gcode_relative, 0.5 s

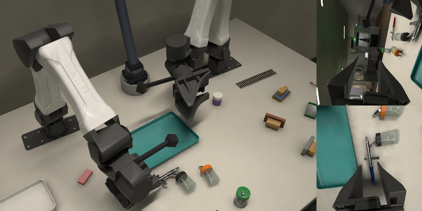R 370 -132 31, -4 34 -94, 99 12 0, 44. L 309 7 149, 99 -12 -3, -2 7 -100, 56. Camera 775 -341 739, -62 35 -70, 49 87 -1

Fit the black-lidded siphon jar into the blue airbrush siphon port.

T1 G91 G1 X-17.9 Y-28.1 Z74.4 A-0.2 B-3.0 C-0.8 S50.1
T2 G91 G1 X-0.2 Y0.3 Z0.0
